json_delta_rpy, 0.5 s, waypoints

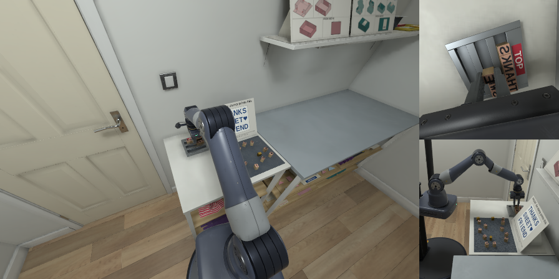R 664 140 64, 8 2 -100, 97 24 8, 21. Base. Camera 22 141 702, 70 -11 -70, -16 -99 0

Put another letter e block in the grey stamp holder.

{"arm": {"position": {"x": -1.3, "y": -0.1, "z": -14.1}, "rotation": {"roll": -0.2, "pitch": 0.3, "yaw": -0.4}, "grip": 0.00}, "base": {"forward": 0.2, "left": -0.1, "turn_left": 0.0}}
